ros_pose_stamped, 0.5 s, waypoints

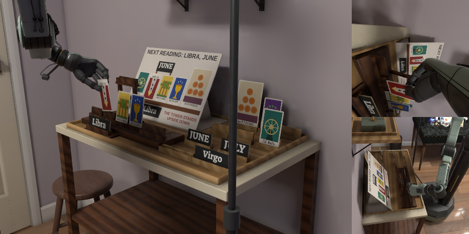R 288 556 976, 40 -72 -56, 86 51 -5, 0, tips 20 47 148, 27 64 149, 6 62 148, -17 60 145. Base. Camera 93 -927 1272, 30 91 -27, 95 -32 -3
pose: {position: {x: 0.2878, y: 0.5562, z: 0.9755}, orientation: {x: 0.426, y: 0.774, z: -0.250, w: 0.397}}
gripper: {position: 0.0000}
thumb: {thumb_x: 0.0196, thumb_y: 0.0473, thumb_z: 0.1479}
index: {index_x: 0.0271, index_y: 0.0637, index_z: 0.1494}
middle: {middle_x: 0.0055, middle_y: 0.0616, middle_z: 0.1481}
ring: {ring_x: -0.0168, ring_y: 0.0601, ring_z: 0.1452}
base: {forward: 0.0000, left: 0.0000, turn_left: 0.000}

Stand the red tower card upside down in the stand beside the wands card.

pose: {position: {x: 0.2900, y: 0.5563, z: 0.9675}, orientation: {x: 0.426, y: 0.776, z: -0.247, w: 0.393}}
gripper: {position: 0.0005}
thumb: {thumb_x: 0.0206, thumb_y: 0.0548, thumb_z: 0.1453}
index: {index_x: 0.0274, index_y: 0.0598, index_z: 0.1477}
middle: {middle_x: 0.0057, middle_y: 0.0591, middle_z: 0.1467}
ring: {ring_x: -0.0167, ring_y: 0.0602, ring_z: 0.1457}
base: {forward: 0.0002, left: 0.0000, turn_left: -0.001}
